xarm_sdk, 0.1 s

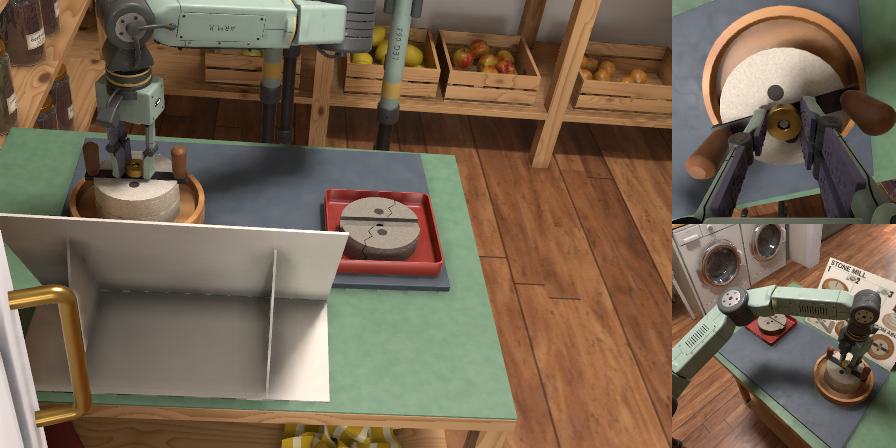R 782 -225 120, 0 0 -100, -11 -99 0, 30. Camera 1773 158 886, -77 -5 -64, -14 99 10
arm.set_servo_cartesian([782.2, -224.8, 120.0, 179.9, -0.2, -6.1])
arm.set_gripper_position(216)

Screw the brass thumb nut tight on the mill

arm.set_servo_cartesian([782.2, -224.6, 120.0, 179.9, -0.2, -32.7])
arm.set_gripper_position(144)
